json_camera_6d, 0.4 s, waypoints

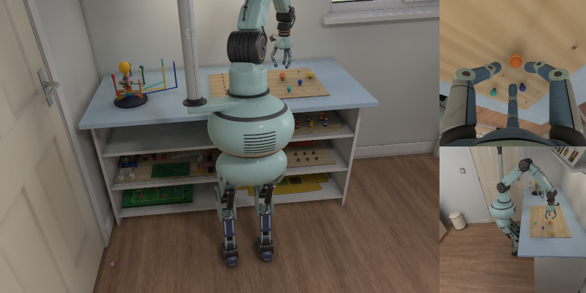R 328 -431 1846, 4 84 54, 100 -8 5, 47, tips 0 -31 147, 27 16 146, -27 16 147. Base. Camera 1536, -5 -84 -54
{"arm": {"position": [0.328, -0.431, 1.846], "rotation": [-0.087, -0.534, 0.841, 0.996, -0.077, 0.055], "gripper": 0.047, "thumb": [0.000, -0.031, 0.147], "index": [0.027, 0.016, 0.146], "middle": [-0.027, 0.016, 0.147]}, "base": [0.000, 0.000, 0.000]}

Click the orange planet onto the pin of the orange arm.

{"arm": {"position": [0.336, -0.382, 1.882], "rotation": [-0.092, -0.538, 0.838, 0.995, -0.086, 0.055], "gripper": 0.047, "thumb": [0.000, -0.031, 0.147], "index": [0.027, 0.016, 0.146], "middle": [-0.027, 0.016, 0.147]}, "base": [0.000, 0.000, 0.000]}
